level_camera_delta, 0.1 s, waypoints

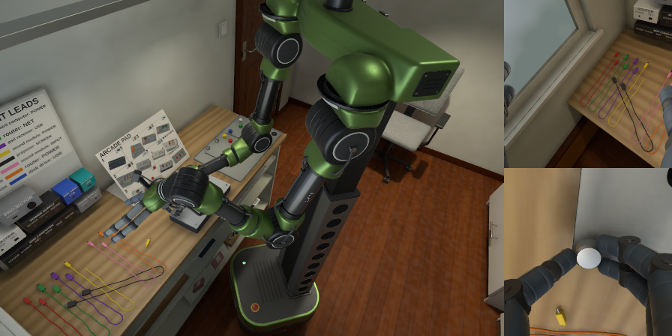R -282 1119 791, 1 100 -1, 97 -1 -23, 16, tips 0 -18 145, 12 15 146, -12 15 145. L -293 662 443, -81 53 -25, -7 34 94, 126, tips 0 75 145, 12 -75 147, -12 -74 146. Base. Camera 1184, 5 72 70, 100 -7 0

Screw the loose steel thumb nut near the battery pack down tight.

R500499500501620501486t500515494i500490496m500492498 L500500500501501500500t500499500i500500500m500500500 B500500500
